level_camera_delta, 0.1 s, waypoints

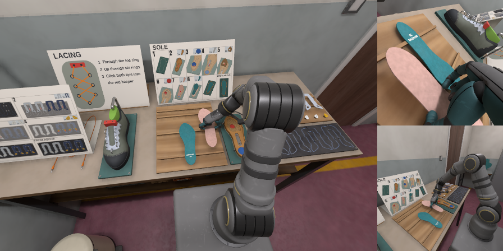R 96 597 420, -1 100 1, -99 0 -11, 26, tips 13 13 91, 13 66 92, 5 37 56. Base. Camera 647, 0 80 59, 100 0 0

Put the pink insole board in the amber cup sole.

R566500486500501500486t500503499i500496499m500500501 B500500500
